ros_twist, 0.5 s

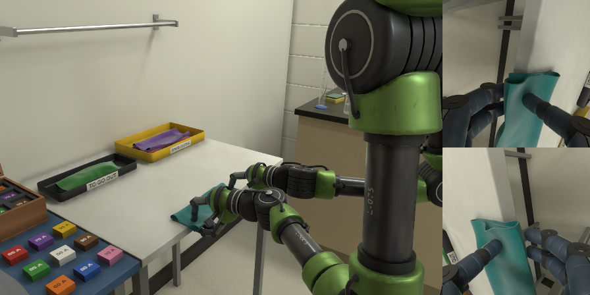R 496 -110 -2, 68 0 -73, -73 8 -68, 26, tips 0 -25 145, 12 18 146, -12 18 146. L 497 70 1, 69 -1 -73, 72 8 68, 8, tips 0 15 141, 12 -11 143, -12 -10 143. Base. Camera -16 733 549, 52 -77 -37, -82 -57 2

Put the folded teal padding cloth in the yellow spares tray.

right_twist: {linear: {x: -0.003, y: 0.000, z: 0.001}, angular: {x: 0.00, y: -0.02, z: -0.01}}
right_gripper: {position: 0.000}
right_thumb: {thumb_x: 0.000, thumb_y: 0.023, thumb_z: -0.005}
right_index: {index_x: 0.000, index_y: -0.021, index_z: -0.004}
right_middle: {middle_x: 0.000, middle_y: -0.020, middle_z: -0.004}
left_twist: {linear: {x: -0.002, y: 0.000, z: 0.001}, angular: {x: 0.00, y: 0.00, z: 0.00}}
left_gripper: {position: 0.000}
left_thumb: {thumb_x: 0.000, thumb_y: 0.024, thumb_z: 0.019}
left_index: {index_x: 0.000, index_y: -0.017, index_z: 0.011}
left_middle: {middle_x: 0.000, middle_y: -0.015, middle_z: 0.011}
cmd_vel: {linear: {x: 0.000, y: 0.000}, angular: {z: 0.000}}
